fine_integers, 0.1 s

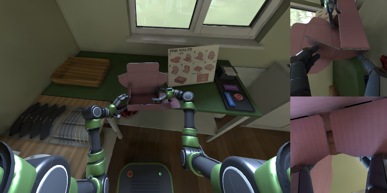R 591 -60 76, -3 98 -19, -100 -1 8, 74, tips 0 -46 146, 12 46 147, -12 45 147. L 530 135 75, 71 -67 -21, -17 12 -98, 96, tips 0 57 145, 12 -57 146, -12 -55 147. Base. Head 0 52. Camera 104 1 687, 62 0 -79, 0 -100 0
59117,-5995,7594,-13229,14033,11886,7393,0,-4561,14578,1152,4577,14663,-1152,4506,14662,53019,13541,7521,-8724,19394,-15883,9645,0,5743,14541,1152,-5697,14616,-1152,-5526,14659,0,0,0,9,9090

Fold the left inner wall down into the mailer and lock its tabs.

58959,-5862,6489,-12986,13836,12161,7472,0,-4616,14563,1152,4628,14669,-1151,4545,14662,53259,13270,7355,-8516,19677,-15550,8878,0,5243,14541,1151,-4997,14616,-1151,-5026,14659,-1,15,1,11,9093
